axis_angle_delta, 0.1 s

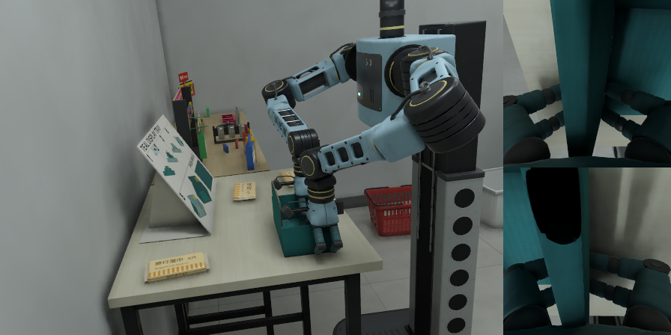R 315 72 -5, 0 3 -100, -1 -100 -3, 2, tips 19 -12 109, 19 7 103, -19 7 104, -19 -11 109. L 317 257 1, 0 -2 -100, 1 -100 2, 32, tips 19 26 112, 19 -23 111, -19 -23 111, -19 24 111. Base. Camera 502 1117 507, -4 -95 -31, -99 8 -10

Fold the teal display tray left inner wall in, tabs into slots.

right position: 0.0 -0.2 -0.4; rotation: -0.99 -0.13 0.05 1.6; gripper: 0.0; thumb: 0.0 1.0 -0.5; index: 0.0 -1.5 -2.1; middle: 0.0 -1.6 -2.1; ring: 0.0 1.8 -1.3
left position: 0.0 0.5 -0.1; rotation: -1.00 0.00 -0.01 2.8; gripper: 2.4; thumb: 0.0 -0.5 -0.4; index: 0.0 0.4 -0.5; middle: 0.0 0.5 -0.5; ring: 0.0 -0.7 -0.5
base: 0.0 0.0 0.0
